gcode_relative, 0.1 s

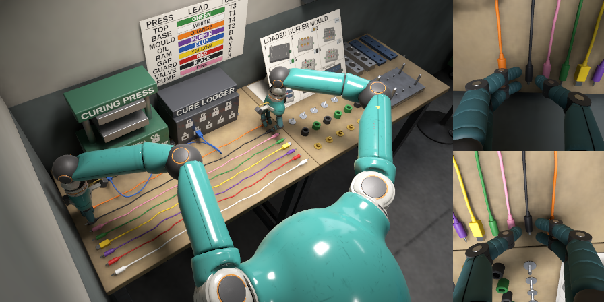R 561 -308 39, 0 -2 -100, 100 -1 0, 19, tips 0 -18 145, 12 18 146, -12 18 146. L 560 402 40, -2 2 -100, -100 0 2, 18, tips 0 18 146, 12 -18 147, -12 -18 147. Base. Camera -78 385 1025, 50 -38 -78, -56 -83 5

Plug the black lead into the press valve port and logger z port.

T1 G91 G1 X0.1 Y0.4 Z-5.3 A0.0 B0.0 C-0.3 S10.7
T1 M100 (thumb) 0.0 2.1 -1.0
T1 M100 (index) 0.0 -1.6 -0.6
T1 M100 (middle) 0.0 -1.6 -0.6
T2 G91 G1 X0.0 Y0.0 Z-5.1 A0.0 B-0.1 C0.3 S12.6
T2 M100 (thumb) 0.0 3.0 0.5
T2 M100 (index) 0.0 -1.0 0.3
T2 M100 (middle) 0.0 -1.0 0.4
